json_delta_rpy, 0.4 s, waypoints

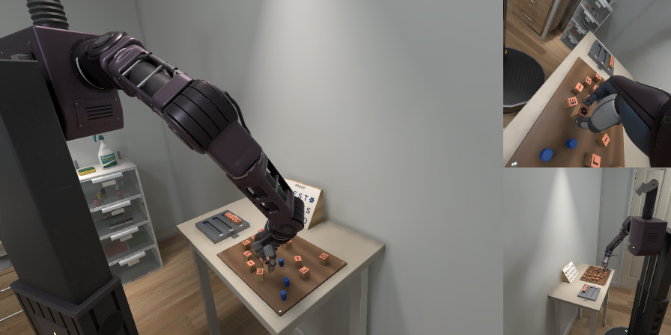R 132 -431 61, 3 -2 -100, 60 80 0, 9, tips 12 24 104, 13 53 105, 6 37 55, -8 33 50, -18 33 45. Base. Camera -355 -658 491, 85 42 -30, 41 -91 -11

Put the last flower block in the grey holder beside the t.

{"arm": {"position": {"x": 79.9, "y": 90.6, "z": 10.0}, "rotation": {"roll": 0.2, "pitch": -9.5, "yaw": -24.1}, "grip": 0.00, "thumb": {"thumb_x": 0.9, "thumb_y": 11.8, "thumb_z": -3.3}, "index": {"index_x": 1.8, "index_y": -11.7, "index_z": -3.4}, "middle": {"middle_x": 0.0, "middle_y": 0.5, "middle_z": -2.0}, "ring": {"ring_x": 0.0, "ring_y": 1.1, "ring_z": -1.9}, "little": {"little_x": 0.0, "little_y": 1.2, "little_z": -1.9}}, "base": {"forward": 0.1, "left": -0.2, "turn_left": 0.0}}
